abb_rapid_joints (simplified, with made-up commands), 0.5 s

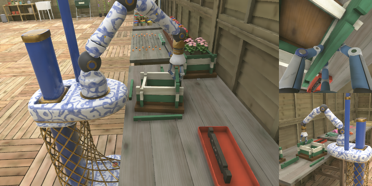R joints -23 34 -7 97 6 50 22, 520 149 153, -1 0 -100, 99 -14 -1, 30, tips 0 -13 147, 20 14 146, -28 15 147. Torso joints 589. Base. Camera 321 -915 661, -2 87 -49, 100 0 -5
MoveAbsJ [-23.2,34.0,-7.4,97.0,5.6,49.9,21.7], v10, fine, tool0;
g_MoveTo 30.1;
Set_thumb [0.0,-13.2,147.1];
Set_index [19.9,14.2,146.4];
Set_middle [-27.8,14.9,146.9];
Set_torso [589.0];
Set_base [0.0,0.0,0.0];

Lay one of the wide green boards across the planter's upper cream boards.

MoveAbsJ [-23.2,34.6,-7.3,97.3,5.7,49.0,21.6], v20, fine, tool0;
g_MoveTo 15.3;
Set_thumb [0.0,-8.6,142.9];
Set_index [21.4,10.7,145.3];
Set_middle [-30.5,13.3,146.2];
Set_base [-0.1,0.0,0.0];
